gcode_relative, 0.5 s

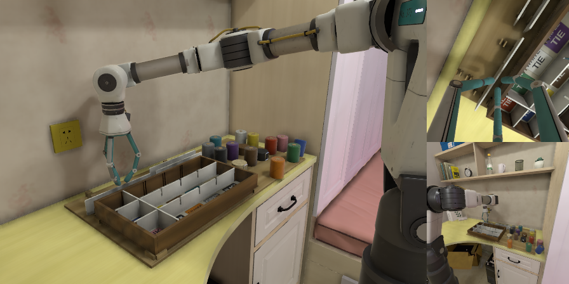R 691 -206 80, 0 1 -100, -93 37 0, 17, tips 0 -15 200, 13 7 200, -13 7 200. Base. Camera 199 515 494, 26 -91 -34, -96 -28 0

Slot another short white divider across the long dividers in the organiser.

G91 G1 X0.7 Y-0.5 Z-12.8 A-0.2 B0.0 C-0.5 S16.6
M100 (thumb) 0.0 2.1 0.0
M100 (index) -1.7 -0.5 -0.1
M100 (middle) 1.7 -0.5 -0.1
